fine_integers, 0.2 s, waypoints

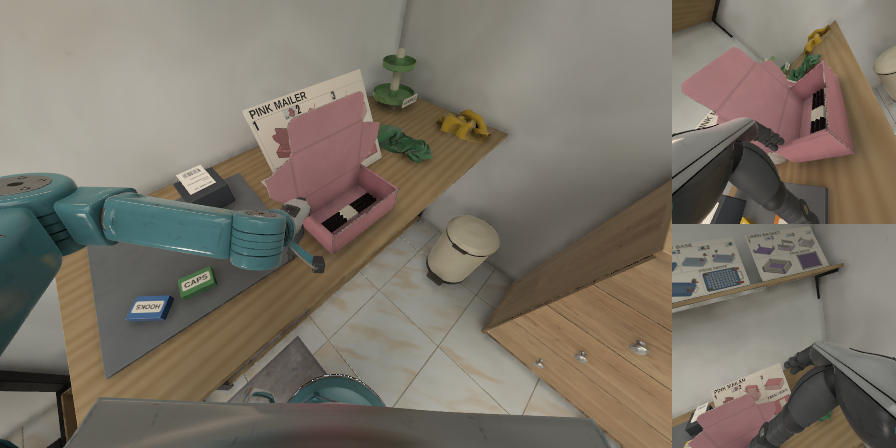R 609 -338 552, -7 82 -57, 100 9 0, 96, tips 15 -12 123, 21 106 124, 4 106 125. L 462 98 113, 18 10 -98, -97 18 -16, 96, tips 15 11 123, 21 -105 125, 4 -105 125. Base. Head 2 53. Camera 165 2 540, 61 2 -79, 3 -100 0
60890,-33792,55204,-15577,-17017,-8158,9600,1510,-1206,12306,2120,10570,12422,406,10639,12530,46234,9824,11297,-18957,22453,-534,9600,1491,1131,12322,2117,-10466,12460,406,-10451,12515,0,0,0,331,9169

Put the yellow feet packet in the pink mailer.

60855,-33803,55167,-15668,-17048,-8110,9600,1500,-1198,12308,2123,10560,12426,403,10630,12534,45937,18819,7297,-15093,23913,778,9600,1497,1122,12326,2112,-10489,12458,409,-10473,12513,27,-27,2,331,9169
